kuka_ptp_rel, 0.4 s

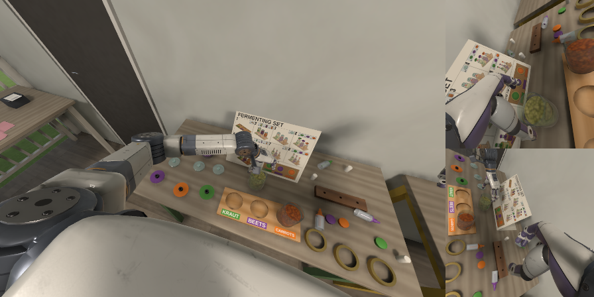R joints 62 94 -54 100 119 -71 -46, 440 -460 427, 0 0 -100, 64 77 0, 44, tips 15 17 124, 24 76 125, 6 77 125, -10 40 66, -21 39 60. L joints 53 26 -77 95 50 -51 10, 510 -23 159, 0 0 -100, -53 85 0, 96, tips 15 11 123, 24 -105 125, 6 -105 125, -10 -40 66, -22 -39 59. Torso joints 914. Base. Head 20 52. Camera 120 26 768, 57 21 -79, 35 -94 0

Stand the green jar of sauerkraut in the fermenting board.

R: PTP_REL {A1 -0.04, A2 0.07, A3 -0.06, A4 0.05, A5 0.04, A6 0.10, A7 -0.06}
R: GRIP(44.6)
L: PTP_REL {A1 -2.33, A2 -1.29, A3 -1.77, A4 -4.52, A5 -1.77, A6 4.16, A7 -1.04}
